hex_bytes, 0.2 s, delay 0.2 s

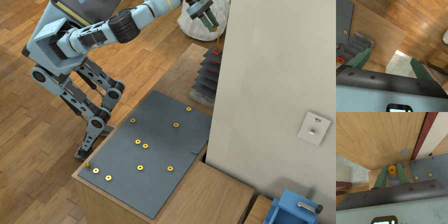R 206 1002 1342, 60 68 -41, -56 0 -83, 28. L 172 1013 1580, 0 100 0, 29 0 96, 110. Base. Camera 2143, 2 75 66, 100 -2 0

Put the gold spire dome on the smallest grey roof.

846805854800800800D5F800800800800800800000800800800
